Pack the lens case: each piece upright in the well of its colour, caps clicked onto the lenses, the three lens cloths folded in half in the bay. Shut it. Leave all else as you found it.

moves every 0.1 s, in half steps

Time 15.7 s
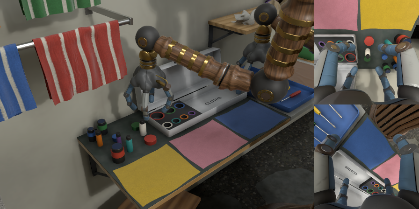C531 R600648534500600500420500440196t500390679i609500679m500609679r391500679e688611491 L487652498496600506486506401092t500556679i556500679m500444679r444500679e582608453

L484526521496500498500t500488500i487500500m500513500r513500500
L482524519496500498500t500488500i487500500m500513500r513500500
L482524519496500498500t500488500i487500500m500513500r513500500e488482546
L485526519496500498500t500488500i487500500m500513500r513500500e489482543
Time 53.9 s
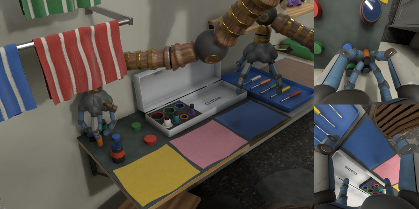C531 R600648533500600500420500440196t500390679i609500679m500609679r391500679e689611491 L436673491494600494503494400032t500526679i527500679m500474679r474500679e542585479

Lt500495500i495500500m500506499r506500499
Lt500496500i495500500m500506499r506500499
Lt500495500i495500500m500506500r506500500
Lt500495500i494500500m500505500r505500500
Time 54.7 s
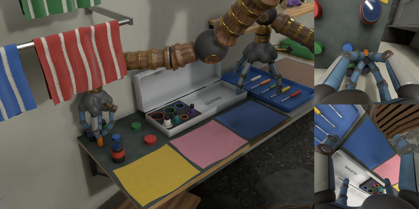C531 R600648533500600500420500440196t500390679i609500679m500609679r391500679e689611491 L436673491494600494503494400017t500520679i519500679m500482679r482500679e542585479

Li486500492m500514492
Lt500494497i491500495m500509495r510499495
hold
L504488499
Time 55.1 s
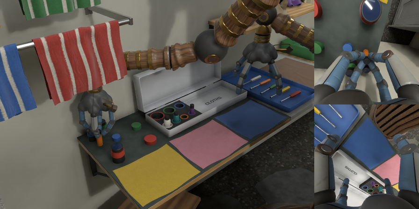C531 R600648533500600500420500440196t500390679i609500679m500609679r391500679e689611491 L436673491494600494503494400017t500519678i519500678m500483678r483500678e542585479

L506470497
L511456498
L523450498e524504514
L538448500t500493496i489500494m500511494r511500494e538510511
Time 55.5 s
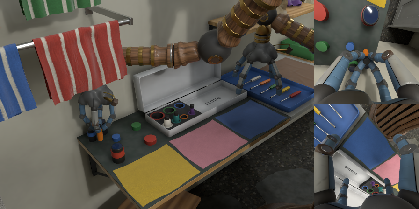C531 R600648533500600500420500440196t500390679i609500679m500609679r391500679e689611491 L438665491494600494503494400017t500519678i519500678m500483678r483500678e546587481

L555446500t500492496i487500494m500513493r513500493e551518505
L569454504t500491495i486500493m500514492r514499492e560524496
L579468511500504500500e564528489
L581480517499508499500
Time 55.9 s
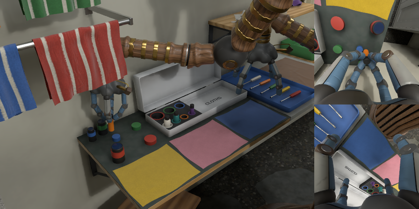C531 R600648533500600500420500440196t500390679i609500679m500609679r391500679e689611491 L452655492493600494502494400016t500519678i519500679m500483678r483500678e560593479

L584486520500508497500
L586490521500508497500
L586490521500508497500
L586490521500510497500e552522468
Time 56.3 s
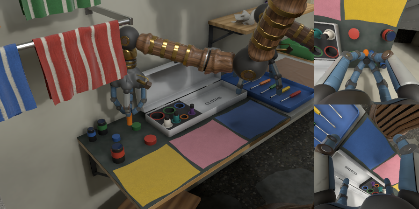C531 R600648534500600500420500440196t500390679i609500679m500609679r391500679e689611491 L470653497492600495496494400016t500519678i519500679m500483678r483500678e574600471

L586490521499510499500e549520465
L586490521499508499500e544520459
L586492521500508497500
L581494525500508497500
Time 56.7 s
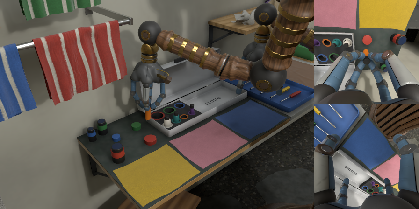C531 R600648534500600500420500440196t500390679i609500679m500609679r391500679e689611491 L488650502491599495489494401016t500519678i519500679m500483678r483500678e585605460

L574496529
L571498535500502497500e522506482
L567500539
L565500543
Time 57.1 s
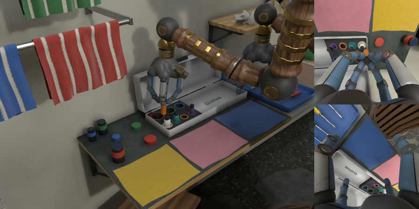C531 R600648534500600500420500440196t500390679i609500679m500609679r391500679e688611491 L503650510492600495487494401016t500519678i519500679m500483678r483500678e590608453

L564500542
L565500540
L564498539e521496505
L555504536
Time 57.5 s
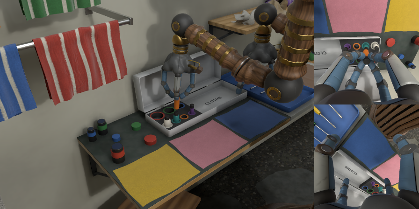C531 R600648534500600500420500440196t500390679i609500679m500609679r391500679e689611491 L517650520492600495487494401016t500519678i519500679m500483678r483500678e593608451

L543516528
L526528516
L514534506
L506536500
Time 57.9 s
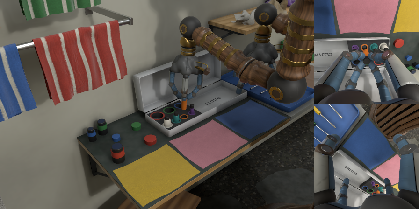C531 R600648534500600500420500440196t500390679i609500679m500609679r391500679e689611491 L524656524492600495487494401016t500519678i519500679m500483678r483500678e594608449

L503536500
L501526499
L501512499
hold
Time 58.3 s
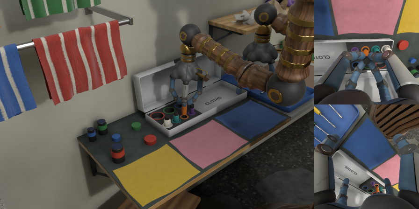C531 R600648534500600500420500440196t500390679i609500679m500609679r391500679e689611491 L524662524492600495487494401016t500519678i519500679m500483678r483500678e593609447

hold
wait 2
L502498496
hold
L500500497
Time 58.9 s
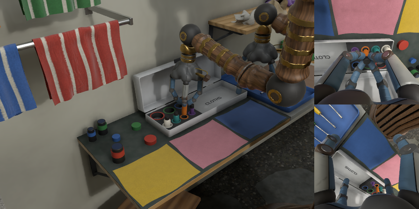C531 R600648534500600500420500440196t500390679i609500679m500609679r391500679e689611491 L524661524492600495486494401016t500519678i519500679m500483678r483500678e593609447

hold
hold
hold
L501500499
L501504499
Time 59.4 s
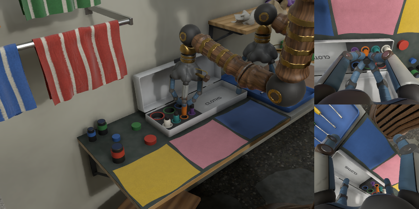C531 R600648534500600500420500440196t500390679i609500679m500609679r391500679e689611491 L524662524492600495486494401016t500519678i519500679m500483678r483500678e593609447

L503508497
L503510497e505500506
L501510499
L503510500
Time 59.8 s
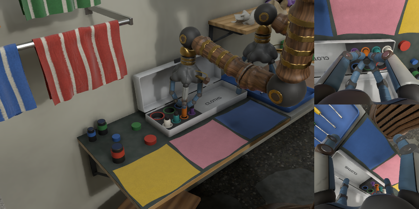C531 R600648534500600500420500440196t500390679i609500679m500609679r391500679e689611491 L524664524492600495487494401016t500519678i519500679m500483678r483500678e593609447

L501510499
L501510499
L501510499
L503510497
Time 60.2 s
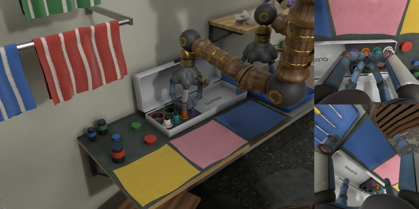C531 R600648534500600500420500440196t500390679i609500679m500609679r391500679e689611491 L524667524492600495486494401016t500519678i519500679m500483678r483500678e593609446

L503510497
L500510497
L500508497
L501508499
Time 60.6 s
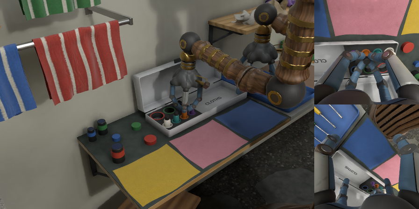C531 R600648534500600500420500440196t500390679i609500679m500609679r391500679e689611491 L524669524492600495486494401016t500519678i519500679m500483678r483500678e592609445

L501510499
L501510499
L501510499
L501508499
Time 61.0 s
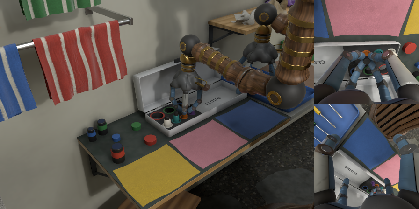C531 R600648534500600500420500440196t500390679i609500679m500609679r391500679e689611491 L524672524492600495487494401016t500519678i519500679m500483678r483500678e592609445

hold
L501498499
hold
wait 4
Lt500494497i490501495m501510495r510499495
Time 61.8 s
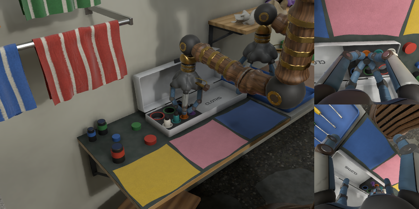C531 R600648534500600500420500440196t500390679i609500679m500609679r391500679e689611491 L524672524492600495486494401016t500519678i519500679m500483678r483500678e592609445

Lt500498499i497500499m500503499r503500499
Lt500501500i501500500m500499500r499500500
L503500497t500501500i501500500m500499500r499500500
Lt500502499i502500499m500498499r498500499
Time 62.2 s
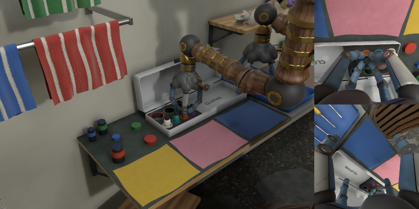C531 R600648534500600500420500440196t500390679i609500679m500609679r391500679e689611491 L524672524492600495487494401019t500521679i520500679m500481679r481500679e592609445

Lt500502500i502500500m500498500r498500500
Lt500506500i506500500m500493500r493500500
hold
Lt500503500
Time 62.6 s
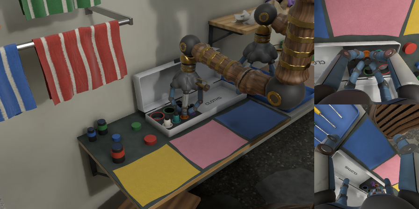C531 R600648534500600500420500440196t500390679i609500679m500609679r391500679e689611491 L524672524492600495487494401027t500525678i524500679m500478678r477500678e592609444

hold
Lm500498500
Lr499500500
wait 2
L501474499t500504500i504500500m500496500r496500500
